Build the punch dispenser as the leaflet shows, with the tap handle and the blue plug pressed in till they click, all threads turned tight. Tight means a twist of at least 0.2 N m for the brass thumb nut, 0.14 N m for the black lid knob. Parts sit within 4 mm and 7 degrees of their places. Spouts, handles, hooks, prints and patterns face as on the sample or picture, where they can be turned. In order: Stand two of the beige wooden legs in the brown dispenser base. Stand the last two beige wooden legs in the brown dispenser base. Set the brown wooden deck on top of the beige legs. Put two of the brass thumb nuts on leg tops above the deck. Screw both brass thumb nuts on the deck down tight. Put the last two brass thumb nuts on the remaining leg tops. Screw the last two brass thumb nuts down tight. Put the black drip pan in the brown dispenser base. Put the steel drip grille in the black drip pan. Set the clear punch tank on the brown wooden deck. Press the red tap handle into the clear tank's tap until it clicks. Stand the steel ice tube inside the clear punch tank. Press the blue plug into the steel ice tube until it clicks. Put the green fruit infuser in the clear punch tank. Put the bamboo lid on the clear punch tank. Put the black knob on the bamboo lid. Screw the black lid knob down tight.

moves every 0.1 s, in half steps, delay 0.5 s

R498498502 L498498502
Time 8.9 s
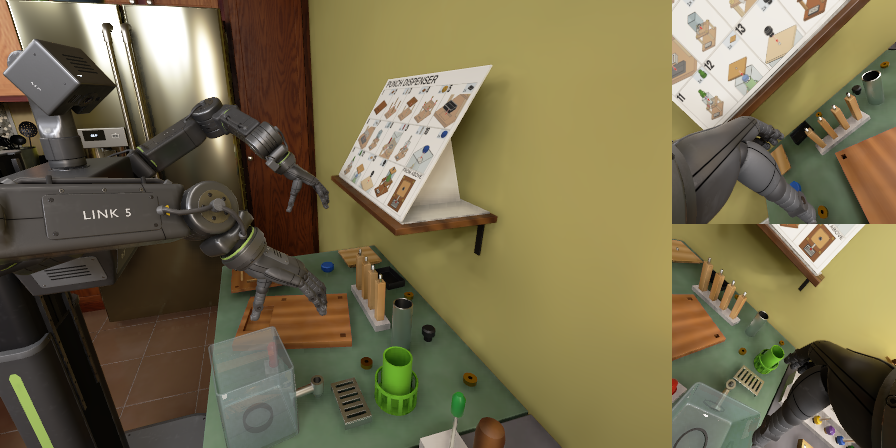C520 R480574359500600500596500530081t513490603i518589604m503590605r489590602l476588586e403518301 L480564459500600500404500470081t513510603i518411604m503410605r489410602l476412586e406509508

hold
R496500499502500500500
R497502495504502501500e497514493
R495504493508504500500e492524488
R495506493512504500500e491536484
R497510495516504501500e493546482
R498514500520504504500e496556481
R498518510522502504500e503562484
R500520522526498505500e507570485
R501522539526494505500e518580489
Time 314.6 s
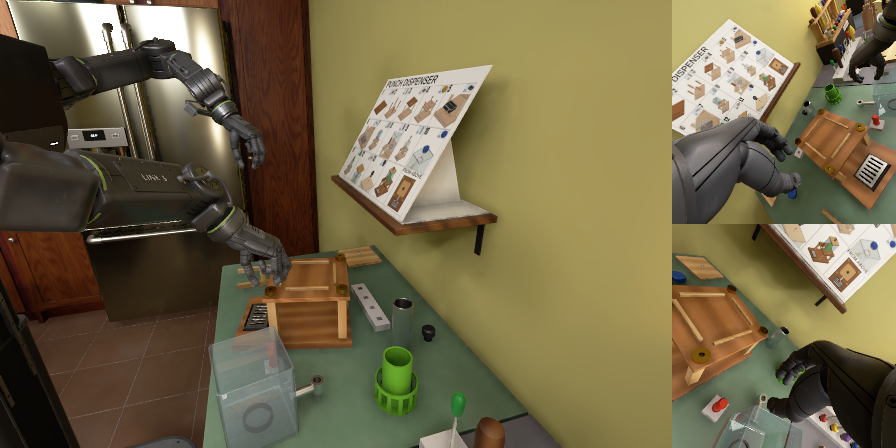C520 R467573381500600500595500530024t512521604i519558605m506557605r492534556l482533550e428507304 L445534453500600500403500522023t513478605i520443605m505443605r491466556l482468550e375468512

hold
hold
hold
hold
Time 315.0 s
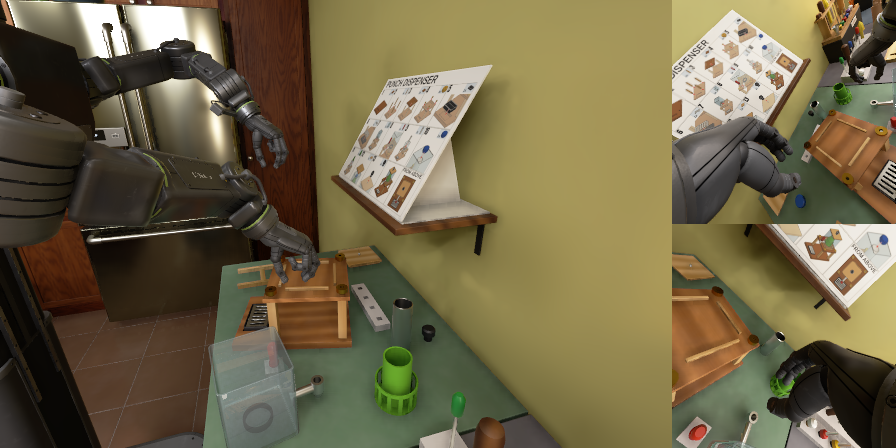C520 R482574385499600499595501530024t512521604i519558605m506557605r492534556l482533550e441507307 L460535457499600499403499522023t513478605i520443605m505443605r491466556l482468550e387468516

hold
hold
hold
hold
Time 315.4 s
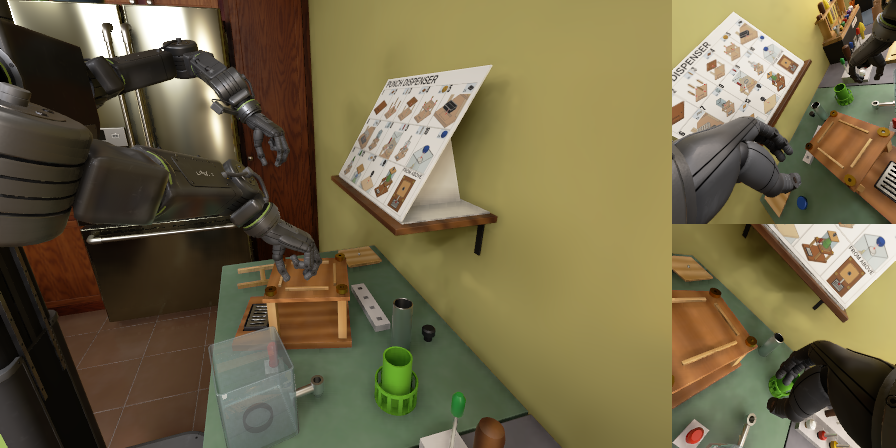C520 R480573384500600500596500529024t512521604i519558605m506557605r492534556l482533550e441507307 L458533456500600500403500523023t513478605i520443605m505443605r491466556l482468550e388468516

hold
hold
hold
R489508484500498500500 L504512480500508500500
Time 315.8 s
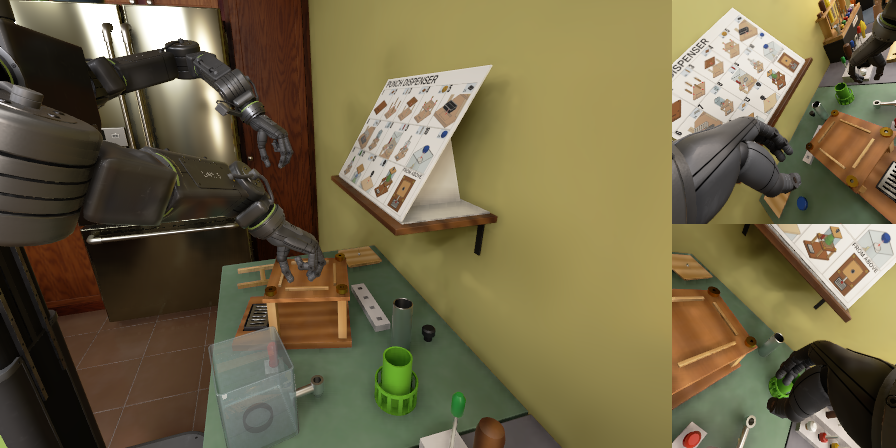C520 R482574385499600499596501530024t512521604i519558605m506557605r492534556l482533550e442507307 L461534457499600499403499522023t513478605i520443605m505443605r491466556l482468550e388468516

R473514462500496500500 L504526458500516500500
R453524436500494500500 L506542428500526500500
R441534415500492500500 L508554406500532498500
R435540404500490500500 L510564394500538498500e580532446
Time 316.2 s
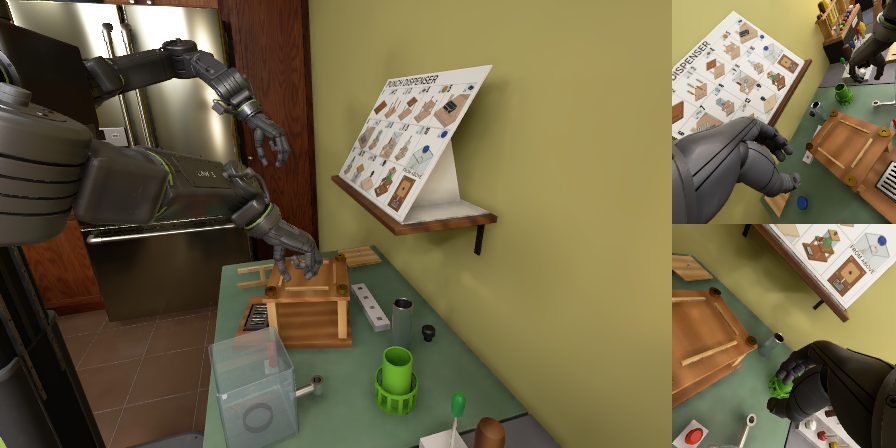C520 R481573385500600500596500530024t512521604i519558605m506557605r492534556l482533550e442507307 L459534456500600500403500522023t513478605i520443605m505443605r491466556l482468550e388468516

R432542399500490500500 L511570388500540500500e581534438
R430542399500488500500 L511572388498540500500e578540433
R427542401500488500500 L509574390498538500500e575546427
R429542401500488500500 L504574391498536498500e570548422
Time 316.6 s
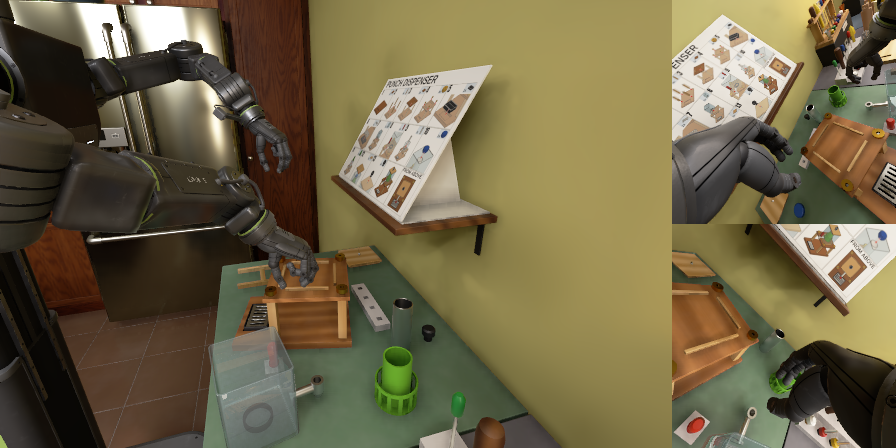C520 R478576380500600499595500531024t512521604i519558605m506557605r492534556l482533550e438507303 L460538451499600500404499530023t513478605i520443605m505443605r491466556l482468550e393470514

R430540405500490500500 L502576393498534498500e564554419
R440536419500492502500 L500576392498534498500
R455530438500494502500e470482484 L498578392498532498500e548572418
R472520464e480488490 L498580394500530498500e540580418
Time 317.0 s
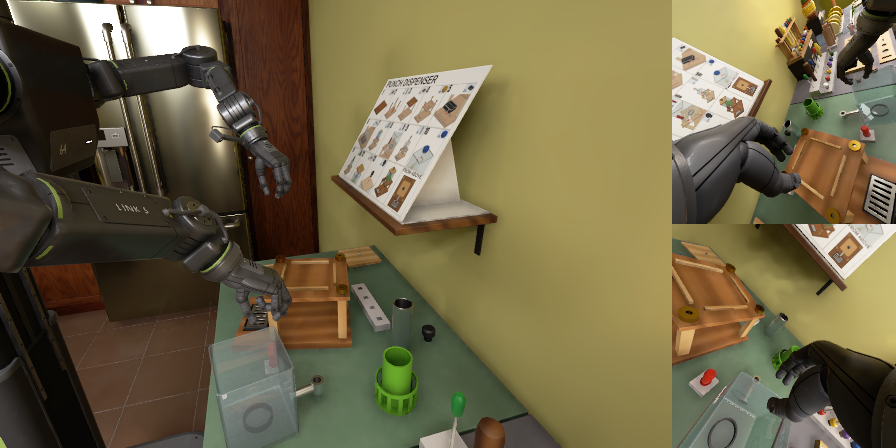C520 R467583364500600500593500537024t512521604i519558605m506557605r492534556l482533550e426504290 L463549433499600500413499550023t513478605i520443605m505443605r491466556l482468550e406475504

R485508483500498500500 L497580396500530500500e533584415
L495580395498530500500e525588411
L495578395498528498500e518584406
L495578395498528498500e505594407
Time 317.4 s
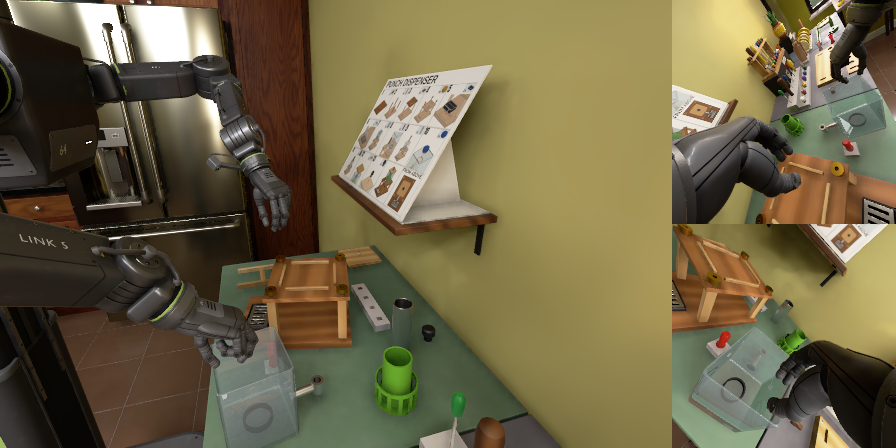C520 R456590348500600500591500542024t512521604i519558605m506557605r492534556l482533550e414499282 L464562415499600500425499567023t513478605i520443605m505443605r491466556l482468550e417484491

L497574398498528498500e496600404
L496564412498524498500e485596418
L497552432498518498500e482578432
L495532460e486550457
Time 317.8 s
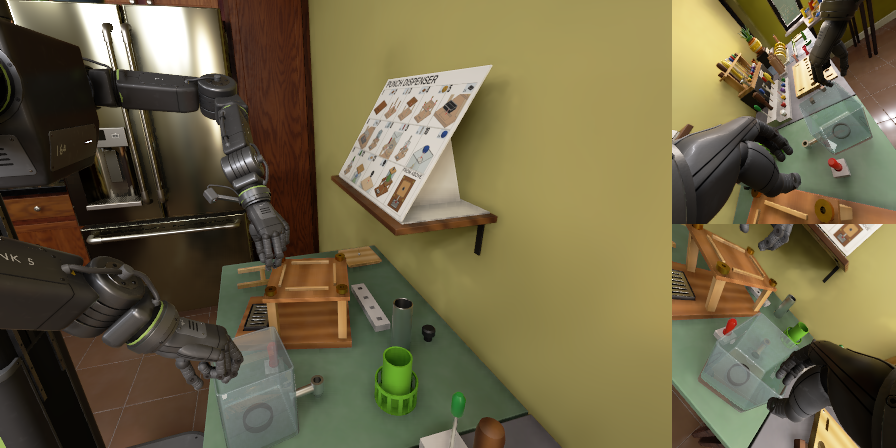C520 R453592343500600500590500544024t512521604i519558605m506557605r492534556l482533550e411497281 L464575397499600500438499579023t513478605i520443605m505443605r491466556l482468550e423497476

R497498504 Le492528476
L497504495500502500500
hold
hold
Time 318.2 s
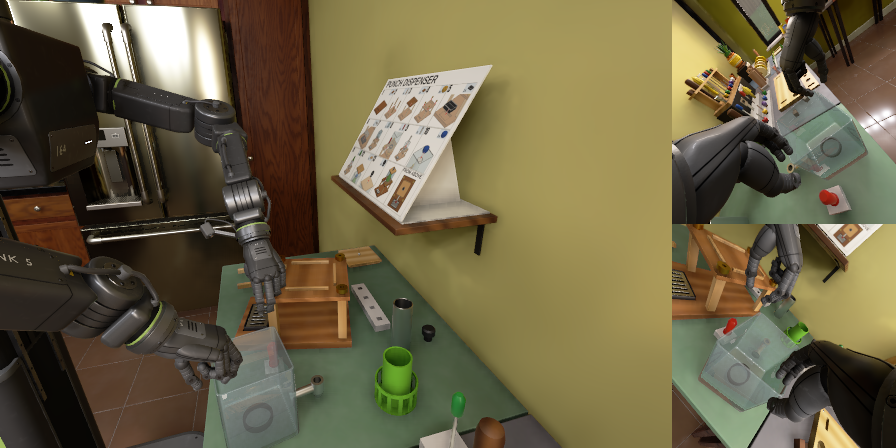C520 R453592343500600500590500544024t512521604i519558605m506557605r492534556l482533550e411498281 L463588379499600500452500588023t513478605i520443605m505443605r491466556l482468550e423512461

hold
hold
hold
hold
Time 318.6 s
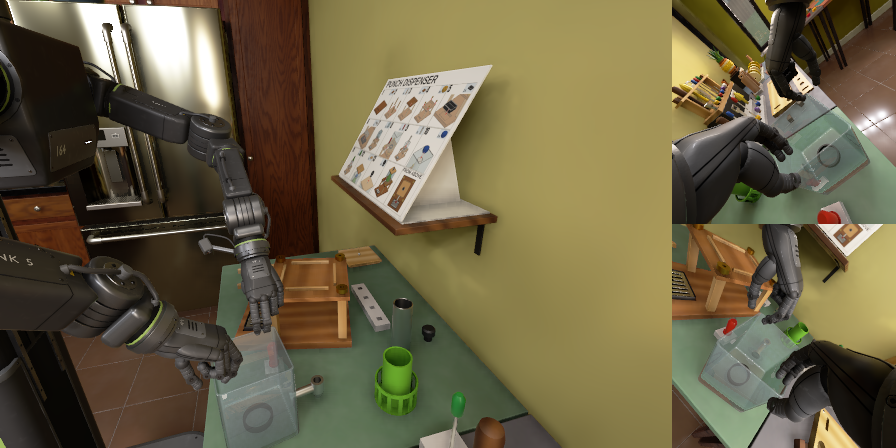C520 R453592343500600500590500544024t512521604i519558605m506557605r492534556l482533550e411498281 L463592374500600500456500590023t513478605i520443605m505443605r491466556l482468550e421518456

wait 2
R499512504t500503500i500499500m500498500 L499510508500500498500t500497500i500503500m500503500e494516501
R501524506t500505500i500496500m500496500 L500522512t500495500i500505500m500505500e485532503
R501534506m500496500 L500532512t500495500i500505500m500505500e478544498
R501534504t500504500i500496500m500496500 L497534507t500495500i500506500m500505500e477546494
R498524502t500504500i500496500m500496500 L495526503t500495500i500506500m500505500
Rt500504500i500496500m500496500 Lt500495500i500506500m500505500
